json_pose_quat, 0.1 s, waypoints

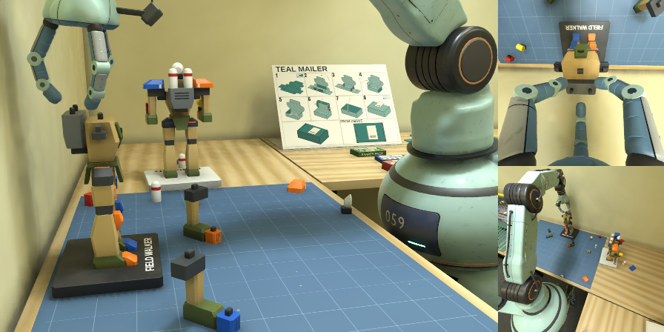R 614 -52 1038, 8 -8 -99, 71 71 0, 48, tips 0 -32 146, 28 16 147, -28 16 147. Base. Camera 719 646 1099, -45 -86 -23, -89 46 0
{"arm": {"position": [0.614, -0.052, 1.038], "rotation": [0.052, 0.382, 0.923, -0.021], "gripper": 0.048, "thumb": [0.000, -0.032, 0.146], "index": [0.028, 0.016, 0.147], "middle": [-0.028, 0.016, 0.147]}, "base": [0.000, 0.000, 0.000]}

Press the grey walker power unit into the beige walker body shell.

{"arm": {"gripper": 0.038, "thumb": [0.000, -0.028, 0.146], "index": [0.023, 0.013, 0.147], "middle": [-0.023, 0.013, 0.147]}}
